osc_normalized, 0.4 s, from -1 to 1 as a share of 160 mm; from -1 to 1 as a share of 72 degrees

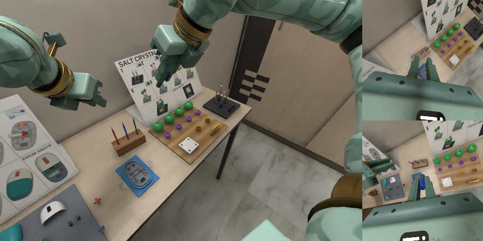R 496 -181 1131, 45 28 -85, 23 -95 -20, 13. L 566 -13 1068, 46 -35 -82, -60 -80 0, 18. Base. Head -30 43. Camera 164 -41 1315, 63 -36 -68, -50 -87 0

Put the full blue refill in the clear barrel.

[0.000, 0.000, 0.000, 0.000, 0.000, 0.000, 0.99, 0.000, 0.000, 0.000, 0.000, 0.000, 0.000, 0.67, 0.012, -0.028, -0.042, 0.000, 0.000]
